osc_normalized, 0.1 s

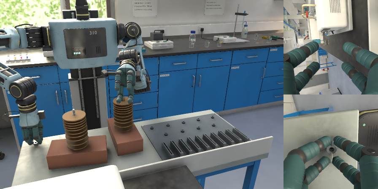R 411 -256 17, 0 1 -100, -99 11 0, 1, tips 19 -6 132, 19 11 131, -19 9 131, -19 -9 131. L 603 63 252, 90 -33 -28, -26 9 -96, 35, tips 18 26 131, 19 -26 131, -19 -26 131, -19 26 131. Base. Camera 1255 -88 534, -87 28 -39, 31 95 0

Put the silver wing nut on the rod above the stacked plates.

[0.001, 0.001, 0.080, 0.000, 0.000, 0.000, 1.00, 0.000, 0.027, -0.014, 0.000, -0.038, -0.020, 0.000, -0.036, -0.018, 0.000, 0.036, -0.018, 0.000, 0.000, 0.000, 0.000, 0.000, 0.000, 0.35, 0.000, 0.000, 0.000, 0.000, 0.000, 0.000, 0.000, 0.000, 0.000, 0.000, 0.000, 0.000, 0.000, 0.000, 0.000]
